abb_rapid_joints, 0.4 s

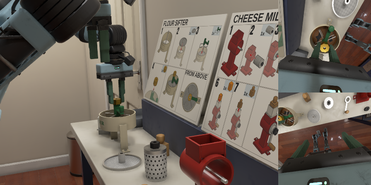R joints 159 39 -89 105 -53 106 -109, 397 -170 323, 0 0 -100, 0 -100 0, 110. L joints 162 13 -129 94 -46 67 153, 500 72 157, 0 0 -100, -99 -11 0, 27. Torso joints 382. Base. Camera 207 -1016 388, 32 93 -19, 94 -33 -5
T_ROB_R: MoveAbsJ [158.6,39.1,-89.3,104.9,-52.5,105.7,-108.6], vmax, fine, tool0;
T_ROB_R: g_MoveTo 110.0;
T_ROB_L: MoveAbsJ [162.2,12.7,-129.4,94.0,-45.6,67.1,152.7], vmax, fine, tool0;
T_ROB_L: g_MoveTo 27.0;
Set_torso [381.8];
Set_base [0.0,0.0,0.0];

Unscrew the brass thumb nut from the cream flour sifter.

T_ROB_R: MoveAbsJ [158.6,39.0,-89.3,104.9,-52.5,105.7,-108.6], vmax, fine, tool0;
T_ROB_L: MoveAbsJ [162.3,12.4,-129.2,93.3,-45.3,68.0,152.4], vmax, fine, tool0;
T_ROB_L: g_MoveTo 40.9;
Set_base [-0.2,0.0,0.0];
